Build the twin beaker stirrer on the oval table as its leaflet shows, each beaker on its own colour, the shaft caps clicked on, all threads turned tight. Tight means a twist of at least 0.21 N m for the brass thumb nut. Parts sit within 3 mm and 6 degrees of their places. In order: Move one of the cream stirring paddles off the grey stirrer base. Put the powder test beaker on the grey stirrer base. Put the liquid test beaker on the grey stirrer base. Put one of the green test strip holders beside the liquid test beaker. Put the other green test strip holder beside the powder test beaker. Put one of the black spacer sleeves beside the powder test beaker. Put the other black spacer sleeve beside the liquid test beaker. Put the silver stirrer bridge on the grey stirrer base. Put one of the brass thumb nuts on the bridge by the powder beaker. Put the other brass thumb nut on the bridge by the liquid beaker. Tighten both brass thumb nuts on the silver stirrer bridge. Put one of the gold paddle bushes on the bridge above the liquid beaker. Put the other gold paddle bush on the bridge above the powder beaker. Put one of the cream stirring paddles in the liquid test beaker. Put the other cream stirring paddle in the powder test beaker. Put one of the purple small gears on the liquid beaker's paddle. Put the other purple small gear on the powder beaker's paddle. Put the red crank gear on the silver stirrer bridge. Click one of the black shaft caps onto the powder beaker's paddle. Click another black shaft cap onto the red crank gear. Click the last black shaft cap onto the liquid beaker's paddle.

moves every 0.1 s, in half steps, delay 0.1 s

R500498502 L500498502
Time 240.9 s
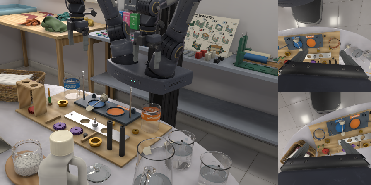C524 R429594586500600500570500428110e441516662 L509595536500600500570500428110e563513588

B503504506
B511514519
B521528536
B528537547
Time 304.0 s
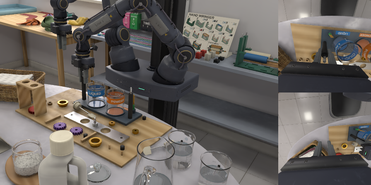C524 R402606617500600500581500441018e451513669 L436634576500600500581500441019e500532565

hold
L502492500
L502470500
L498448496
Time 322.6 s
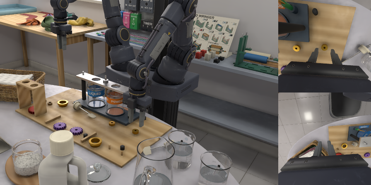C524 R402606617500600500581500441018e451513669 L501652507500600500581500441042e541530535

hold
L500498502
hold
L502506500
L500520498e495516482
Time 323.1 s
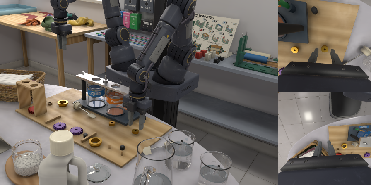C524 R403606617500600500581500441018e451513669 L501653507500600500581500441042e539531533

L500532498502502500500e490524479
L500534500e487524481
L500522500500500500500e489516489
L502510500
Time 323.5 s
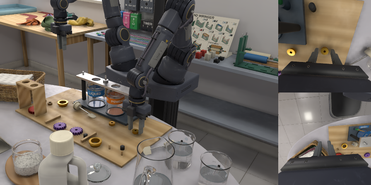C524 R402606617500600500581500441018e451513669 L501660507500600501580500441042e537536530

hold
hold
L500498502500500500460
L500498502500500500460
L500498502500500500460
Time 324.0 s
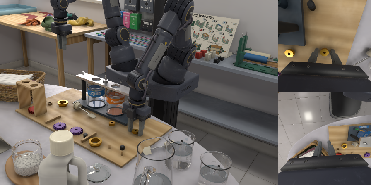C524 R403606617500600500581500441018e451513669 L501660507500600500581500441042e537536529

L502498500500500500460
hold
hold
hold
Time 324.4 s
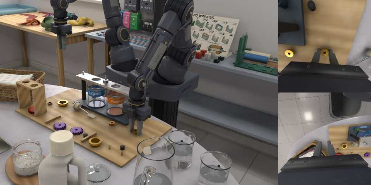C524 R403606617500600500581500441018e451513669 L501660507500600500581500441027e537536529

hold
L500500502
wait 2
L500472504500494500500
L501440510500486500500
L499406516500474500500
L498390522500464500500
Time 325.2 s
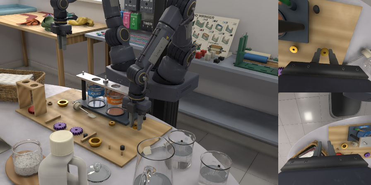C524 R403606617500600500581500441018e451513669 L501650508500600500586500449027e541529535

L496380526500456500500
L496384528500452500500
L496398532502444500500
L497418536502434500500
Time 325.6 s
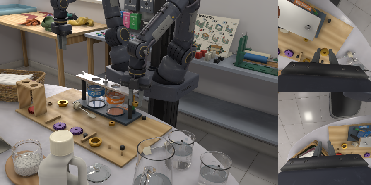C524 R403606617500600500581500441018e451513669 L500626514500600500598500482027e549518550

L495446540500428500500
L493468543500426500500
L495486542502428500500
L495490540500426500500
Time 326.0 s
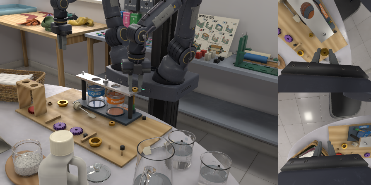C524 R402606617500600500581500441018e451513668 L498618521500600500596500527027e552515556

L495492540500428500500
L495490540500430500500
L496492534500442500500
L498494524500458502500
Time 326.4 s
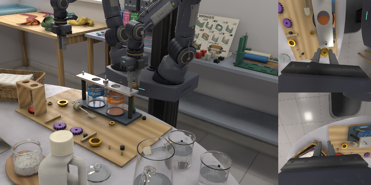C524 R402606617500600500581500441018e451513668 L497617530500600500568500573027e553513562

L499496514500474502500
L500498506
hold
hold
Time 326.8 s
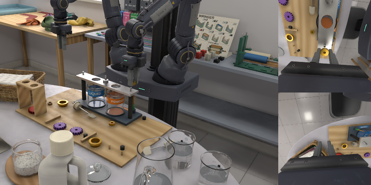C524 R402606617500600500581500441018e451513668 L497616532499600500559500581027e553513563

hold
L494508506
L489516511500500498500
L491516511
L496510504
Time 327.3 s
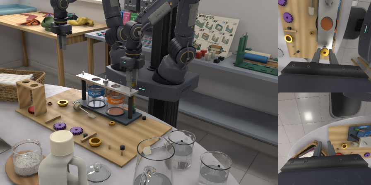C524 R402606617500600500581500441018e451513668 L495619533500600500559500581027e550513562

L500508502
L502508502
L502506502
hold
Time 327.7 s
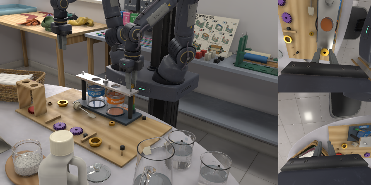C524 R403606617500600500581500441018e451513668 L495621533500600500559500581027e549513562

hold
hold
L502508502
L502516502
L502514502
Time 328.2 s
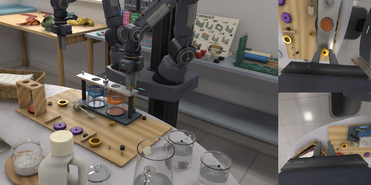C524 R403606617500600500581500441018e451513669 L495622533500600500559500581027e549513561

hold
hold
L502502502502500500510
L502502502502500500509
hold
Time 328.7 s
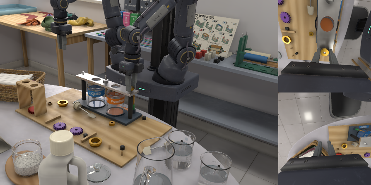C524 R402606617500600500581500441018e451513669 L495623533500600500559500581027e547514561

hold
hold
hold
L502484502
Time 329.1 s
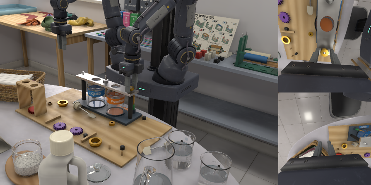C524 R402606617500600500581500441018e451513668 L495624533500600501559499581036e547514560

L502460502
L492452497502514504500
L479466489507540508500
L469484482511560511503
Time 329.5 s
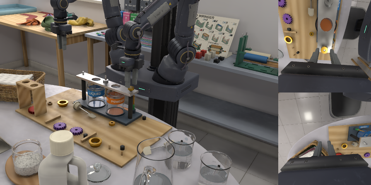C524 R403606617500600500581500441018e451513668 L493616533498600502565500576036e551513561

L463494481515568511500
L463498481517570509500
L465498482517572507500
L467498482519572507500
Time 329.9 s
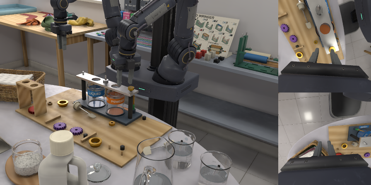C524 R402606617500600500581500441018e451513668 L486615529495599514593499537039e545517553

L469498482520572505500
L469510482520572501503
L471530482518570499500
L477560486514556497500
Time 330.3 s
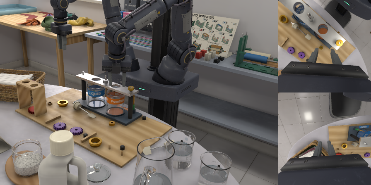C524 R402606617500600500581500441018e451513669 L479617525505596529599499486042e534526542

L487592491508536499500
L496614496504516500500e459556455
L502620500
L502610500
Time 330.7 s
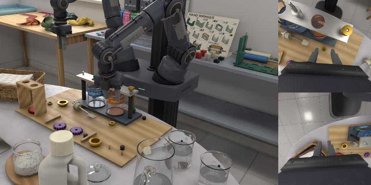C524 R402606617500600500581500441018e451513669 L476637523513594533593500464042e524538532

L502584500
L502554500
L502524502
hold
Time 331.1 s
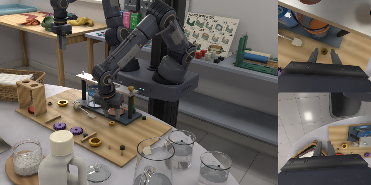C524 R402606617500600500581500441018e451513669 L476652522513594532593500464042e520544529

hold
hold
hold
L500514498
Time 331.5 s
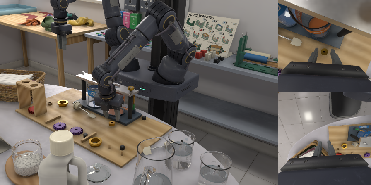C524 R402606617500600500581500441018e451513669 L476652523513594532593500464042e520544529

L500528496
L502534498
L502528498
L502518500498502500500
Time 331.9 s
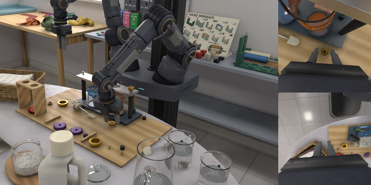C524 R402606617500600500581500441018e451513669 L476659522513594532593500464042e518548527

hold
hold
L502498502500500502460
L502498502500500502460
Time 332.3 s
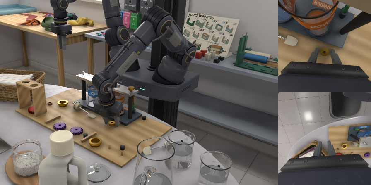C524 R402606617500600500581500441018e451513669 L476660522513594531593500463042e518548527

L502498500500500500460
L500498500500500500460
hold
hold
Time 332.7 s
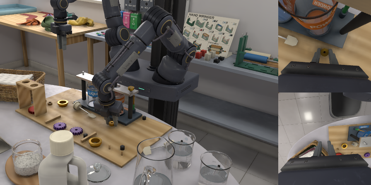C524 R402606617500600500581500441018e451513669 L476659522512594532593500463027e518548527

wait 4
L496472506
L491440515500502500500
L480410527500504500500
L473396538500506500500
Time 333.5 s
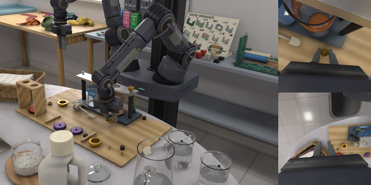C524 R402606617500600500581500441018e451513669 L475654523512594531593500463027e519545529

L467386544500506500500
L467388546500506500500
L463398551502508500500
L454408561502508500500
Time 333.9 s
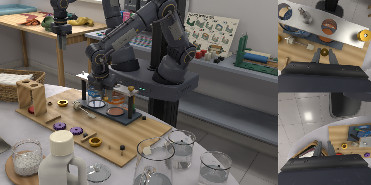C524 R402606617500600500581500441018e451513669 L468632531514594530591500459027e521534538

L443430574500510498500
L434452589500512500500
L431478595500514500500
L429492595500514500500
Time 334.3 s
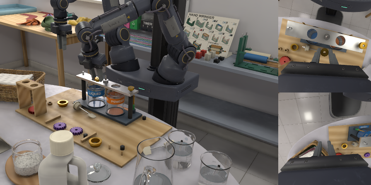C524 R402606617500600500581500441018e451513669 L454616549517594529587500451027e514531548

L427498595500514500500
L427498595502514502500
L442498580500512502500
L458498557500508502500
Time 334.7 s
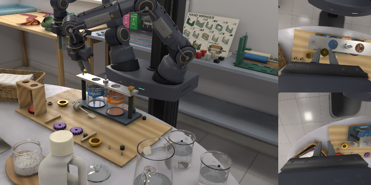C524 R402606617500600500581500441018e451513669 L438615568520594528582500442027e500536557

L478498532
hold
hold
L504498498500500500500
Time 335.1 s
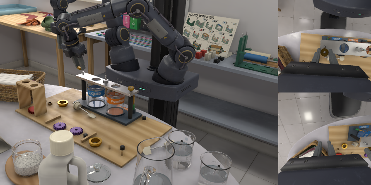C524 R402606617500600500581500441018e451513669 L434615574520594527580500440027e497537559

L502498500
hold
L504500502
L515508513
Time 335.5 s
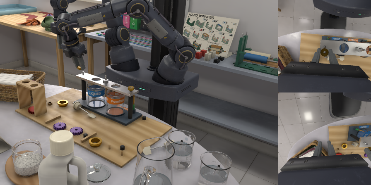C524 R402606617500600500581500441018e451513669 L434615574520594527580500440027e497537559

L522516523
L519514519e508496495
L509510507
L502508500
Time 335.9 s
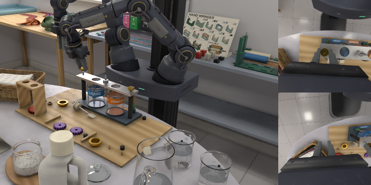C524 R402606617500600500581500441018e451513669 L437618577520594527580500440027e499536559

L502508502
L502506500
hold
hold
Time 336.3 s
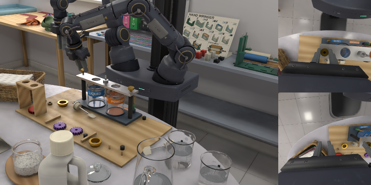C524 R402606617500600500581500441018e451513669 L437620577520594527580500440027e498537558

hold
L504508502
L504516502
L502514500
hold
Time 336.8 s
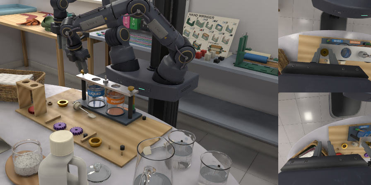C524 R402606617500600500581500441018e451513669 L437622577520594527580500440027e498537558

hold
L502502502500500500510
hold
hold
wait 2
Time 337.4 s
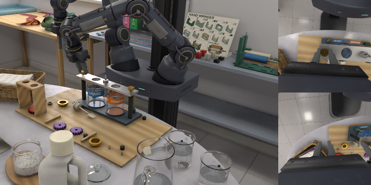C524 R402606617500600500581500441018e451513669 L437623577521594527580500440037e497538558

L504498500
R508498495500490500500 L506486498500498502500
R513500487500472500500 L510464495498494502500
R521504478500450500503 L523448482496478502500
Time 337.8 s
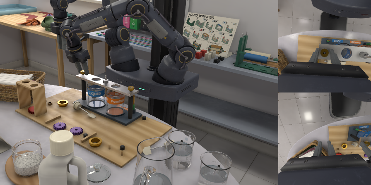C524 R403606617500600500582500443018e451513669 L437622577520594527581500441037e498537558

R524506472500434502500 L544446467492456505500
R528504468498426502505 L561452452490440505500
R530504468498422500500 L570454447488432505500
R530506468500422500500 L572460445488430503500
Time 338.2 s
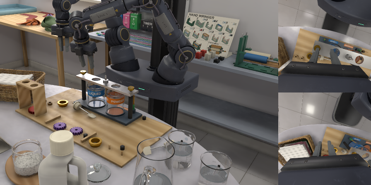C524 R408607611500600500599500490023e450513667 L446611569508596527596500471037e517523558

R528508468500422500500 L572470445488430501500
R528506468500422500503 L572482441488430499500
R528506466500422500500 L574492441488430497500
R528506468500424500500 L574498443488430497503
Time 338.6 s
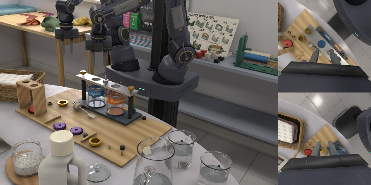C524 R413609605500600500593500538026e448513665 L459606559497598520599500515037e532516561

R528506468500422500500 L574504443488430495500
R530506468500422500504 L574510445489430493500
R528506468498422500500 L576518442489430491500
R528506468498424500500 L578526442491430491500
